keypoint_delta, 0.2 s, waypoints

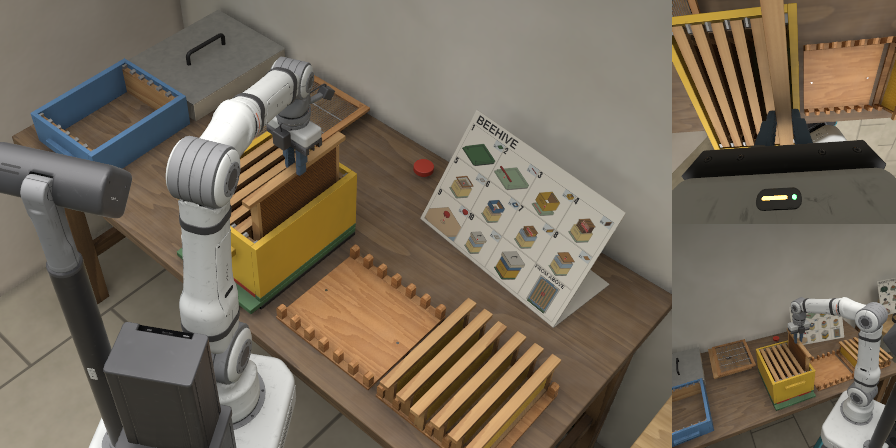R -81 1249 1327, 0 100 0, 73 0 -68, 21. Base. Camera 1552, 0 73 68, 100 0 0

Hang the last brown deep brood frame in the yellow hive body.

R501553501513500484482500513
